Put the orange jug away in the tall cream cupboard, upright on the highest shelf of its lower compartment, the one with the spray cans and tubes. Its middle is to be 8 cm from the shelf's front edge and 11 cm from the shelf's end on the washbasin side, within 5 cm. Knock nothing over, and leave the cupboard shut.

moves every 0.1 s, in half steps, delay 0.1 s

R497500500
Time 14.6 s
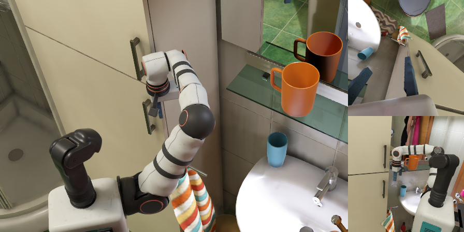C550 R461834528500600500401500483096e489770469

R497502500
R497510497e503512500
R497520497e501524499
R497530500e501534499
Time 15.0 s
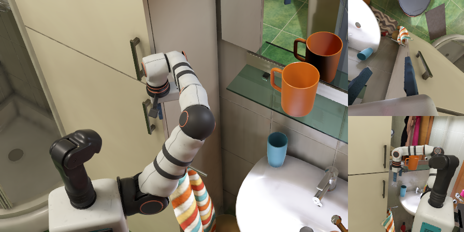C550 R461836528500600500401500483096e489771469

R497538500e503540500
R497546500e504544502
R499548499e506546503
R499546499e504544502
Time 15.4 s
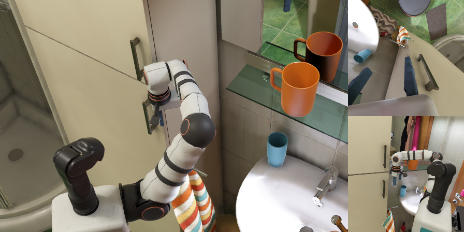C550 R461845528500600500401500483096e489779469

R497542500e503542500
R497540500e503542500
R497536500e501540499
R497538497e503542500
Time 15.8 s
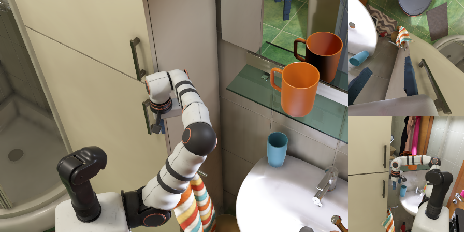C550 R461853528500600500401500483096e490788469

R497538497e501542499
R497540500e503542500
R497540500e501542501
R499542499e503542500
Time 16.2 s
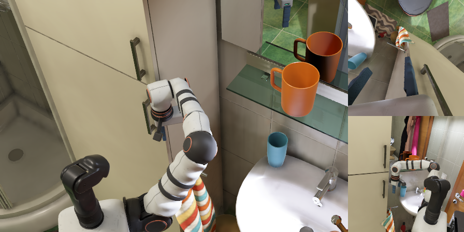C550 R461863528500600500401500483096e490797469

R499538499e503542500
R497536500e501540499
R497536500e500540500
R499540499e503542500
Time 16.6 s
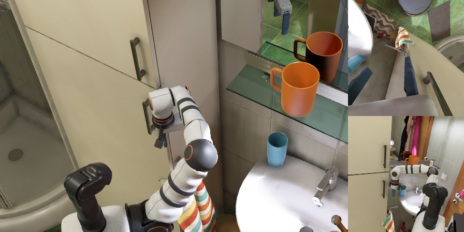C550 R461872528500600500401500483096e490806469

R499540499e503542500
R497538500e503542500
R497538500e500542500
R499536499e501542499
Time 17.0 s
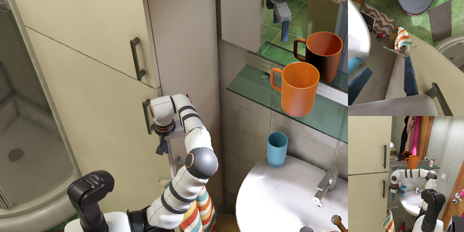C550 R461881528500600500401500483096e490815469

R499530499e500538497
R496520498e499528499
R496510498e499514499
hold
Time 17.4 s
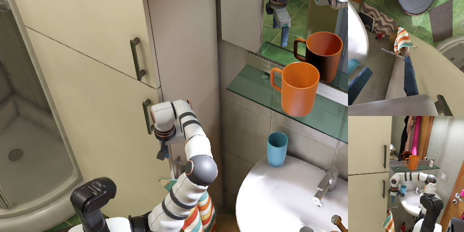C550 R461887528500600500401500483096e489823469

R499500499
hold
hold
R499498499501504501500
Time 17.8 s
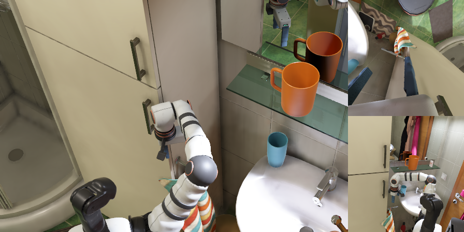C550 R461887528500600500401500483096e489823469

R500496497503508503500
R500494494505516509500
R502490493507524513474
R502486493507532516500
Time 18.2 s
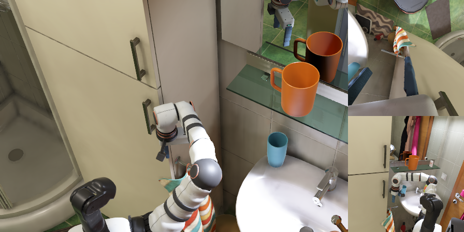C550 R461886528495600504400495493096e492825467

R500482494508538517460
R500480497508542517460
R499480499505544514460
R496480501504544513467
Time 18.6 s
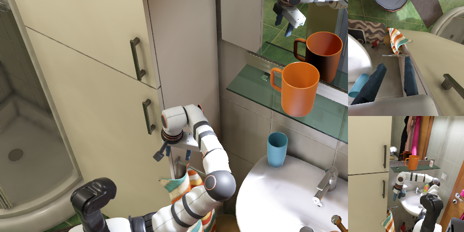C550 R462882527484598513404482522049e501832462

R494480503504544516500
R497480503502544517500
R497480503501544516500
R494478503502544517500
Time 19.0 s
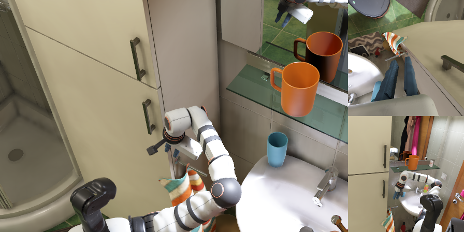C550 R462878527479596521418472549021e505836459

R492478500501544518500
R492478500501542521500
R491478503502542523500
R491476503501542524500
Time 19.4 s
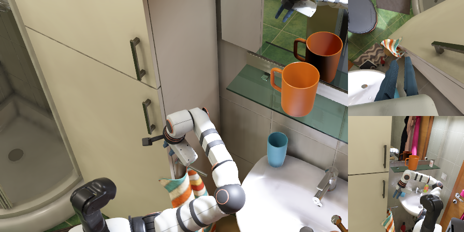C550 R460872527474591531448459575021e508839456

R490474501499540525500
R489474500501538527500
R489474500502536528500
R487472501501536530500
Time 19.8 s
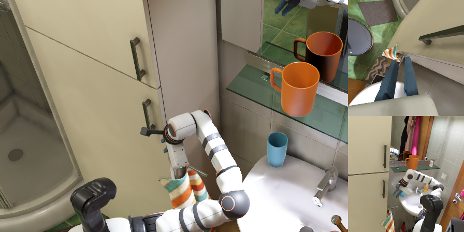C550 R459867528467585541482452586021e511843454

R489472503499536531500
R487470504499534534500
R486470505500532535500
R487470507499530537500
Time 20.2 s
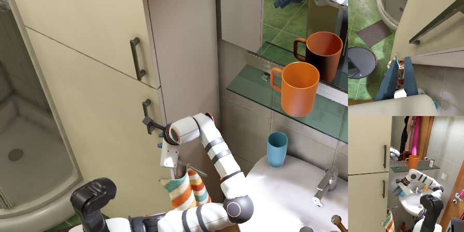C550 R457861528461577550514452586021e514848454

R488468511499530537500
R488466514500528538500
R488468511500526538500
R490466512499526540500
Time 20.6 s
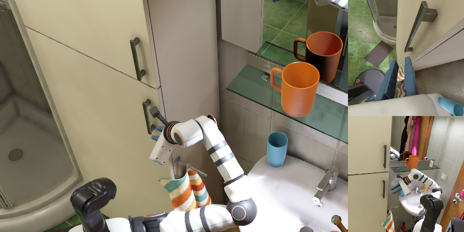C550 R455853530452563561550463578021e516854455

R491464514497526541500
R491464514497524541500
R491466514499522540500
R494470511499518534500
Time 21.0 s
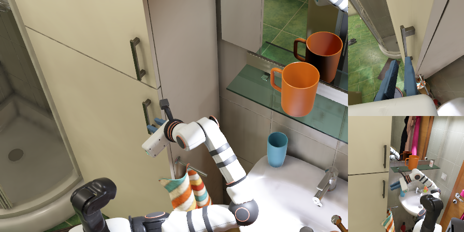C550 R453846533447549569573484567021e517859458

R495474510499514528500
R496482507501510518500
R496488504501506510500
hold
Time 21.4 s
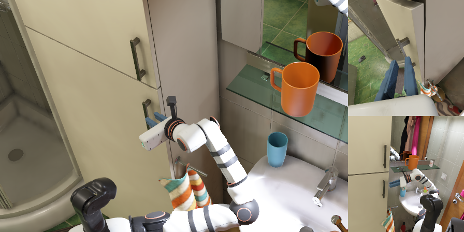C550 R453841535446539574581499559021e518863460

hold
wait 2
R496498501
R493498501
hold
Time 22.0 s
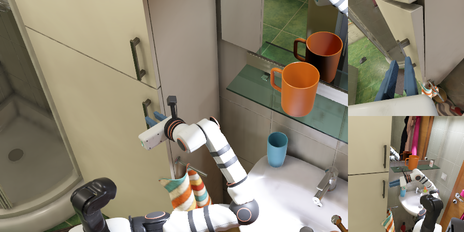C550 R453841535446539575581500559021e518863460

hold
hold
R494500505
R490504512501500501500
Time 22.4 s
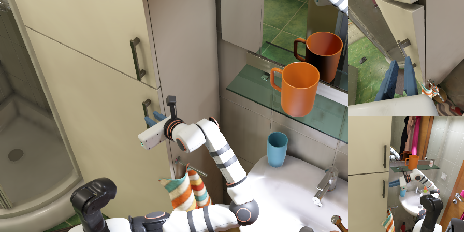C550 R453841535446539575581500559021e518862459

R484510521
R481514529501500501500
R479514528501498501500
R481510524501498501500
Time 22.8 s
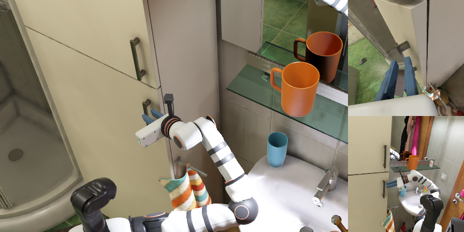C550 R450843540445538575581500559021e517859459

R482510522501500501500
R481508521
R484506515
R490504510
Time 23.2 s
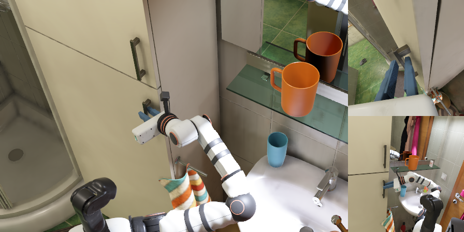C550 R446846545445537575581501559021e515853458

R494500505
hold
hold
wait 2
R497500500500500500487
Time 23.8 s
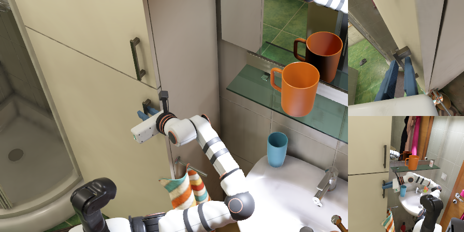C550 R446846546445537575581500559021e515851458

R494500497
R492500494500502500500
R492500491500504500500
R484500483500506500500
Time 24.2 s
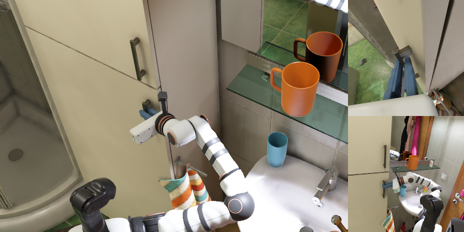C550 R445846545445537575581500559010e515851457

R473500471500506500500
R463500461500506500500
R459500456500506500500
R457500458500506500500
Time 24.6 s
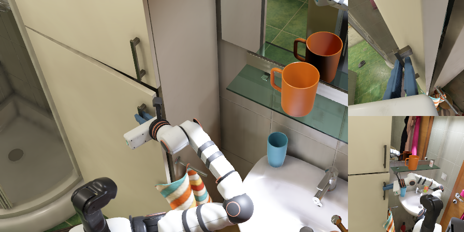C550 R441846539448536578583500555010e512846452

R459500462500504500500
R466500469500502500500
R471500478500502500500
R481500485500502500500
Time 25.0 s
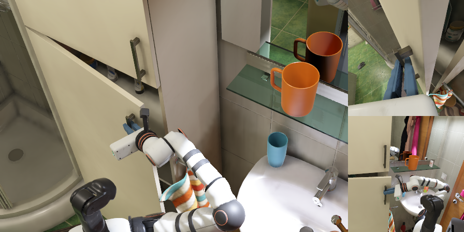C550 R432846530451536579585500553010e506838442

R486500491
hold
hold
hold
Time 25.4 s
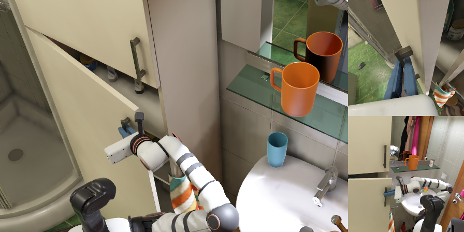C550 R429846528451535580585500552009e503835438

R497500503500502500500
hold
hold
hold
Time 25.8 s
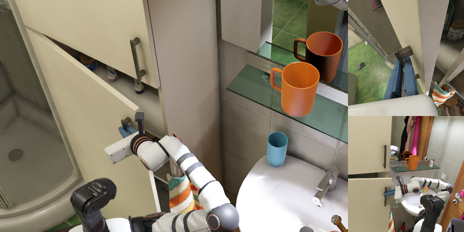C550 R429846528451535580586500552010e502835438

hold
hold
hold
hold
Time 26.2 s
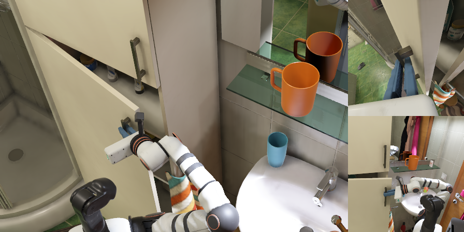C550 R429846528451535580586500552010e502835438

hold
R499500501500500500512
R500500503
R503500503
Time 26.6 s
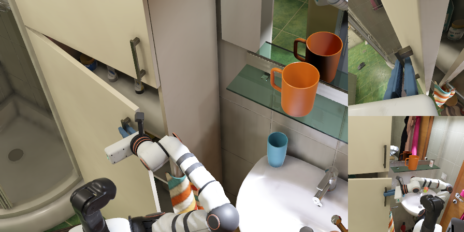C550 R429846528451535580585500552010e503835438

R504500499
R506494486
R511488471500498500500
R521480458499496499500
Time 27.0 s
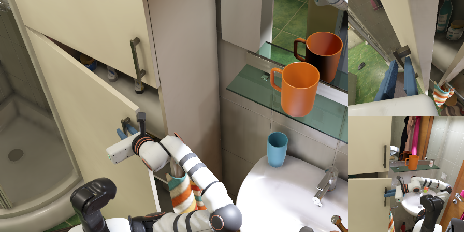C550 R431846528451535580585500552022e505838439

R532472456499494499500
R545460466497490497500
R557452485493486496500
R562456516492484497500
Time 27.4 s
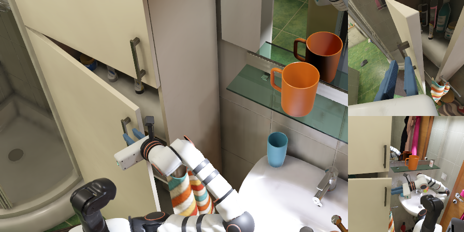C550 R439839518447536577582500557022e514852443

R561464544493484501500
R548478557494486503500
R531490553497488503500
R516494540500492503500
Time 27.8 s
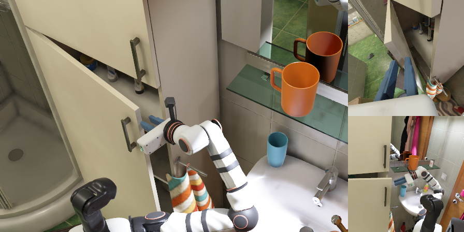C550 R452831525437539567574503567022e517856452

R508496526500498503500
R503498511500500503500
hold
hold
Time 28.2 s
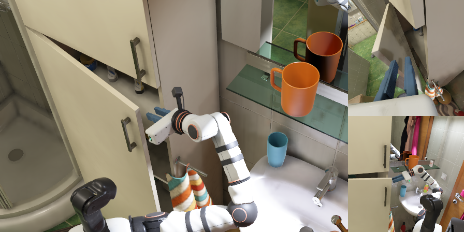C550 R455831531434538564571505570022e516855455

hold
R494502505500498500500
R491504514500494500500
R485506525501490504500
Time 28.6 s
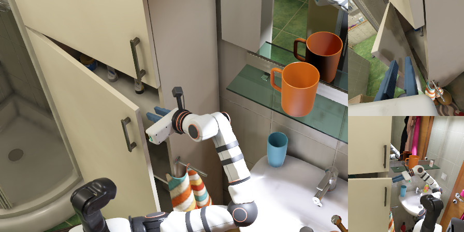C550 R455831531433538564570506571022e516856455

R479508531503490506500
R471506527503492506500
R464502517503494503500
R462500506503496503500
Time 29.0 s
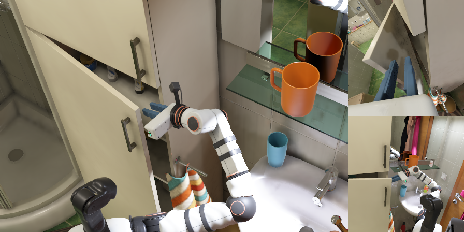C550 R450832537427534559565507576022e515853457

R465498498503496500500
R472498491503494500500
R475498485501492499500
R472498479501490499500
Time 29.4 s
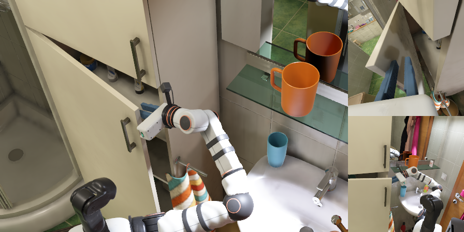C550 R444832537425533558563506578021e514849456

R468498475501490499500
R467500474500492497500
R467500474499492499500
R467498476500492500500
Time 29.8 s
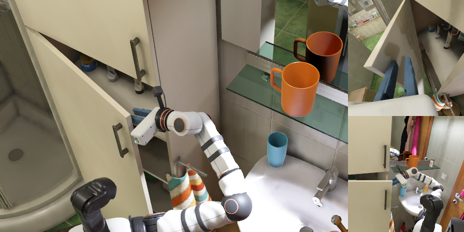C550 R437832531422535552557505582021e512846454

R467500476500492500500
R468500478500494500500
R469498479500496500500
R469500479500496500500
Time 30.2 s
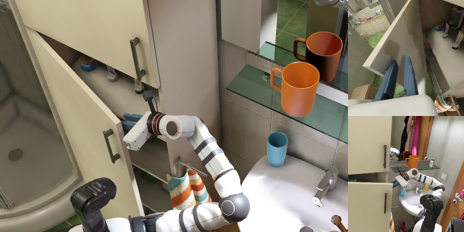C550 R431832526420535549553505584022e511843452

R471500481500496500500
R475500482
R476500484499498501500
R478500488
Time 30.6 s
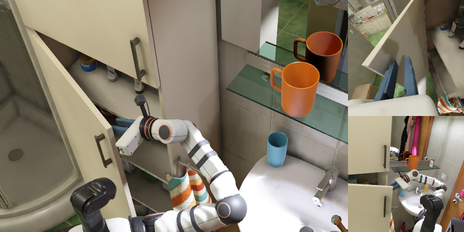C550 R425832522419535547552505585022e508840449

R479500489
R482500490500498503500
R482500490
R485500492
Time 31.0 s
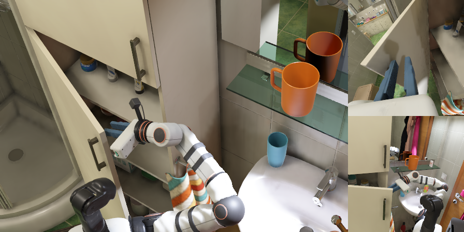C550 R421832519418534546551507586022e507838446

R485500492
R486500494500498500500
R489500497
R493500498
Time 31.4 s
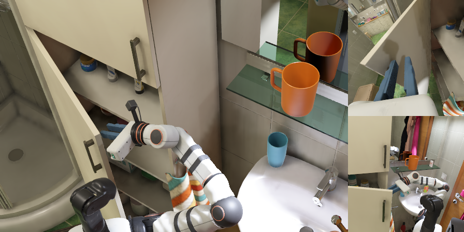C550 R419832517418534545550506586022e505836445

hold
hold
R504498502500502497500
R514496500502504493500
R530494494500504489500
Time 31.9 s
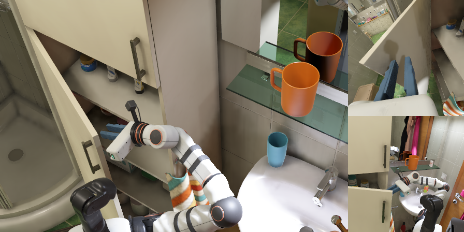C550 R419832517418534546551506586022e505836444

R547492491502508484504
R567492495503514483500
R579492502503522486500
R577492518502530487500
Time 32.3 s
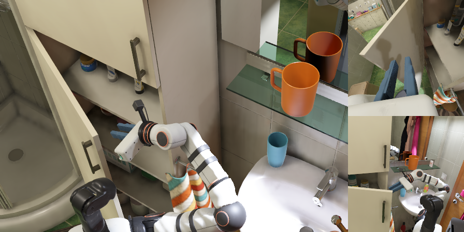C550 R430831516425541552556499583024e508841443

R570492530502536490500
R563490534502538493500
R563490534500538494500
R564492536500540497500
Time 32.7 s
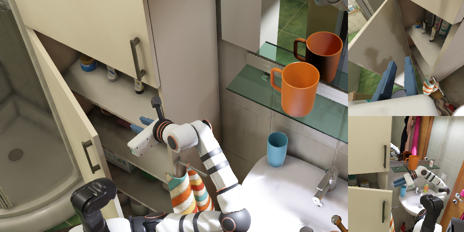C550 R445829520440544567572494569026e510844442

R564492536503540497500
R564492533503538497500
R564492530503538497500
R564494530504538499500
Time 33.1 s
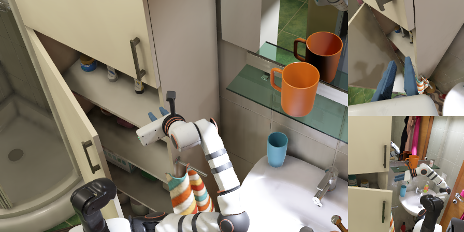C550 R461827529465544583590492543026e509843440

R567494530504538499500
R568494529503538500500
R567494527506538500500
R567494525506538500500
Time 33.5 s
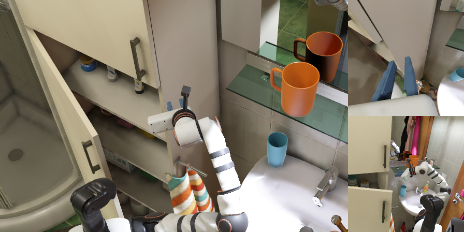C550 R476826535489542590598491516026e508842440

R569494523506538500500
R570496522507538499500
R570496522508538500500
R572496520508538500500
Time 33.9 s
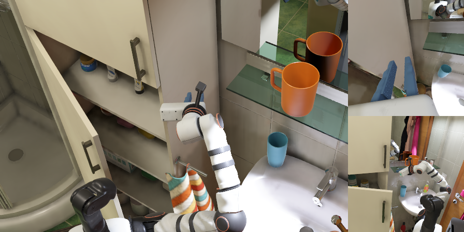C550 R490825540512538592599492491026e507840440

R572498518510538499500
R570498516510536499500
R569498515510536499500
R569498512511536497500
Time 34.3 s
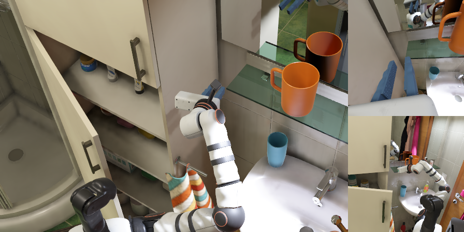C550 R507824544537532587593494463026e506838443

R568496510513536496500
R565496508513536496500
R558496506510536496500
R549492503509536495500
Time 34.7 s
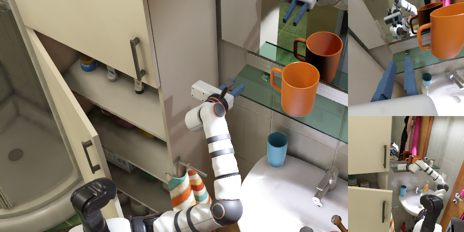C550 R525824547562523575577498436026e505835446

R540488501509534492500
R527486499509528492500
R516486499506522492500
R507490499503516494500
